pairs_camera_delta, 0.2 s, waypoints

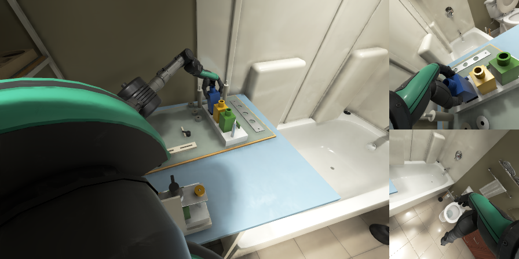R 585 117 -80, 2 73 68, 76 -46 46, 96, tips 15 -12 123, 21 106 124, 4 106 125, -13 107 122, -28 104 102. L 92 -173 777, 17 76 62, -94 32 -15, 46, tips 15 -16 124, 24 -77 126, 7 -77 125, -11 -43 56, -22 -42 51. Base. Head 50 42. Camera 557, -2 -73 -69

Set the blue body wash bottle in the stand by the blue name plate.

R: position x=+0 y=+0 z=+0 | L: position x=+0 y=+3 z=+3 rotation rx=+0.0 ry=+0.1 rz=+0.0 grip=-15 thumb thumb_x=+1 thumb_y=-17 thumb_z=-3 index index_x=-1 index_y=+9 index_z=-1 middle middle_x=+0 middle_y=+9 middle_z=-2 ring ring_x=+0 ring_y=+0 ring_z=+0 little little_x=+0 little_y=+0 little_z=+0 | base forward=+0 left=+0 turn_left=+0.0 | head pan=-0.1 tilt=-0.1
